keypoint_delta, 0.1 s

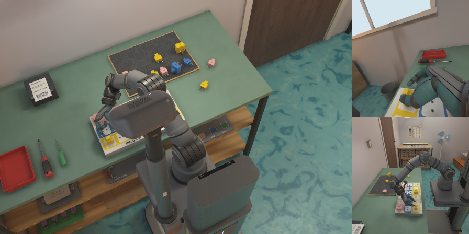R -321 1327 736, 36 55 -75, -91 3 -41, 13, tips 13 20 104, 13 58 105, 5 34 56. Base. Camera 1415, -2 85 52, 100 3 0

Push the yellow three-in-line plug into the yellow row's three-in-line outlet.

R513479563501511509491523514t500498500i500501500m500502505 B500500500
